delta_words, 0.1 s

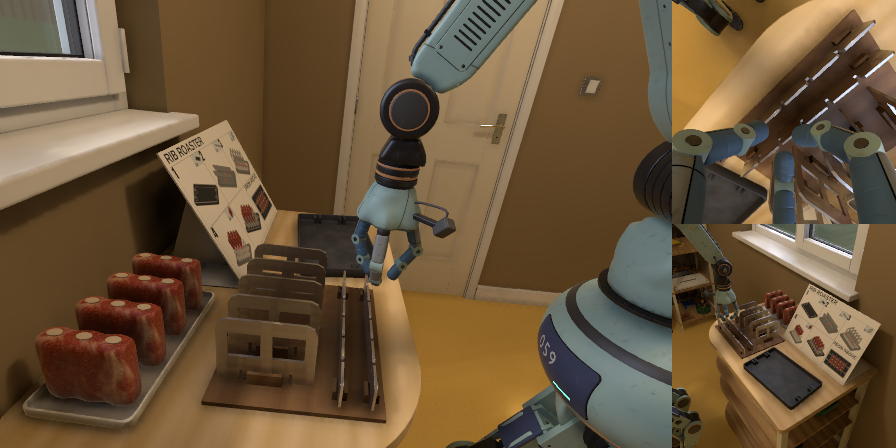R 97 292 490, -1 100 0, -97 -1 -23, 22, tips 0 -24 145, 14 8 143, -14 8 143. Base. Camera 435, 4 40 92, 99 -10 0

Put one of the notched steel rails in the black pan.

R left 3 down 21 cw 8 open 13t500498502i508504503m492504503 B500500500
